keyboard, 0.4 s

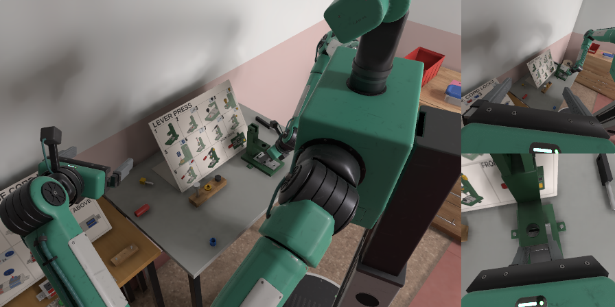R 153 1041 1112, -43 81 39, 67 0 74, 36. L -261 512 538, 13 40 91, 98 10 -18, 110. Base. Camera 1081, 0 68 74, 100 -1 0

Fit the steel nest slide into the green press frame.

R> a7 w5 x9 L> d1 s1
